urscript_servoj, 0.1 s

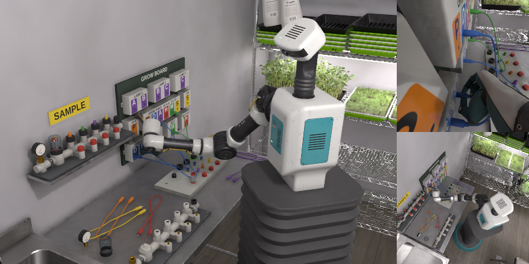R joints 18 35 80 -5 -99 143, 429 -597 109, 47 -29 -83, -76 -61 -22, 0, tips 14 36 106, 18 56 109, 6 45 62, -10 44 56, -22 42 51. Torso joints 430. Base. Camera 602 1132 975, -22 -89 -40, -97 24 0
servoj([0.3201, 0.6036, 1.3951, -0.0825, -1.7329, 2.4940])
rq_move(255)
set_thumb([0.014, 0.036, 0.106])
set_index([0.018, 0.056, 0.109])
set_middle([0.006, 0.045, 0.062])
set_ring([-0.010, 0.044, 0.056])
set_little([-0.022, 0.042, 0.051])
set_torso([0.430])
set_base([0.000, 0.000, 0.0000])

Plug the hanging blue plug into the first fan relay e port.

servoj([0.3293, 0.6066, 1.3795, -0.0877, -1.7081, 2.4671])
set_thumb([0.021, 0.060, 0.089])
set_index([0.025, 0.032, 0.090])
set_middle([0.006, 0.045, 0.063])
set_ring([-0.010, 0.044, 0.055])
set_little([-0.022, 0.043, 0.051])
set_base([0.000, 0.000, 0.0001])
